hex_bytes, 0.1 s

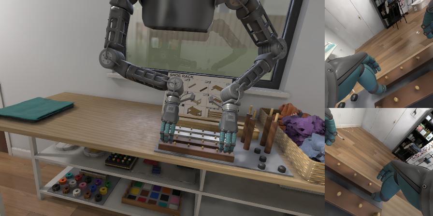R 63 358 721, 0 100 0, -21 0 -98, 46, tips 15 16 125, 21 77 125, 4 78 125, -12 78 122. L 268 358 674, -1 100 0, 21 0 98, 46, tips 15 -16 124, 21 -77 125, 4 -77 125, -12 -78 122. Base. Camera 426, 2 31 95, 100 -8 0

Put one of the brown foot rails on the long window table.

8088098478008008008828008197F98008008008008008008008008007F77F584080080080087E8047E77FD800800800800800800800800800800800800
